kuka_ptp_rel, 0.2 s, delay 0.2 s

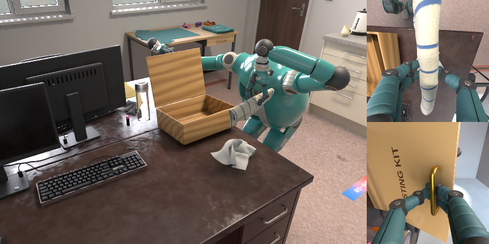R joints 66 73 9 83 144 -91 -52, 503 -277 319, 0 99 -16, 0 16 99, 0, tips 0 -3 142, 12 4 147, -12 5 145. L joints 155 92 -89 116 -56 103 149, 403 257 264, 1 -1 -100, 0 100 -1, 23, tips 0 22 145, 12 -19 147, -12 -16 147. Torso joints 323. Base. Camera 1295 1003 810, -48 -71 -51, -83 56 1

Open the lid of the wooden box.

R: PTP_REL {A1 0.82, A2 0.16, A3 -0.65, A4 0.78, A5 -0.51, A6 0.54, A7 0.77}
R: SET_thumb({thumb_x 0.0, thumb_y -12.1, thumb_z 7.9})
R: SET_index({index_x 0.0, index_y 10.4, index_z 6.5})
R: SET_middle({middle_x 0.0, middle_y 9.7, middle_z 5.7})
L: GRIP(8.4)
